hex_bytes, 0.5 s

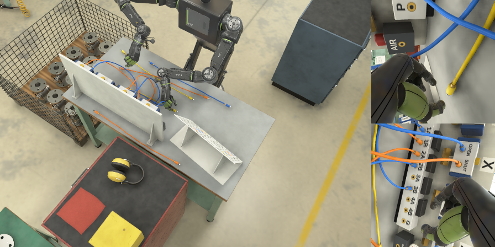R -314 1529 1255, -74 66 -8, 23 13 -96, 18, tips 15 24 124, 15 70 126, 7 44 74, -10 40 66, -21 39 60. L -24 1707 1049, 65 67 -37, 50 0 87, 17, tips 15 -25 124, 15 -70 126, 6 -44 74, -10 -40 65, -22 -39 59. Base. Camera 2550, 3 88 48, 100 -3 0

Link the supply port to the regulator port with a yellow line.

95E38EBBEA0584DBBAD09800800800800800800800800800800800800800800800800800800800800800D0A800800800800800800800800800800800800800800800800800800
